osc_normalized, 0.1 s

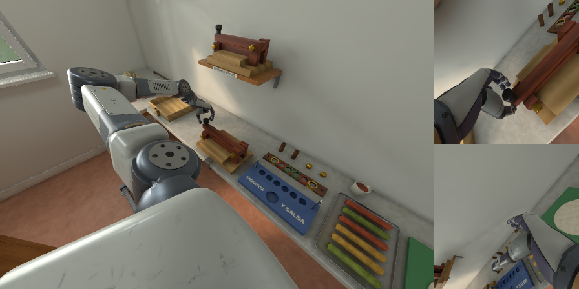R 521 -162 368, 26 96 -9, 92 -27 -27, 96, tips 15 -12 123, 21 106 124, 4 106 125, -13 107 122, -28 104 102. L 329 688 147, 1 -1 -100, -100 -2 -1, 46, tips 15 -16 124, 24 -77 125, 6 -77 125, -10 -40 66, -21 -39 60. Base. Head 63 46. Camera 86 72 634, 31 62 -72, 89 -45 0

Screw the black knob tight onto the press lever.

[0.000, 0.000, 0.000, 0.000, 0.000, 0.000, -1.00, 0.000, 0.000, 0.000, 0.000, 0.000, 0.000, 0.000, 0.000, 0.000, 0.000, 0.000, 0.000, 0.000, 0.000, 0.000, -0.005, 0.003, 0.046, 0.000, 0.000, 0.000, 0.04, 0.000, 0.000, 0.000, 0.000, 0.000, 0.000, 0.000, 0.000, 0.000, 0.000, 0.000, 0.000, 0.000, 0.000, 0.000, 0.000, 0.000, 0.000, 0.000, 0.000]
